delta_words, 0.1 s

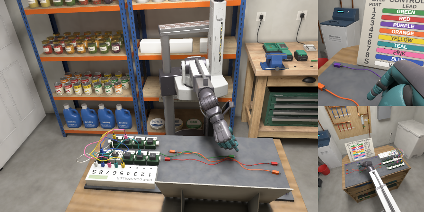R 291 820 907, 57 82 -11, -20 0 -98, 7, tips 15 29 122, 15 66 123, 6 36 87, -8 31 78, -18 32 71. Base. Camera 925, -4 54 84, 100 7 0

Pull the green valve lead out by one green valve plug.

R left 37 down 16 away 23 ccw 2 open 1t500500500i500500500m500500500r500500500l500500501 B500500500
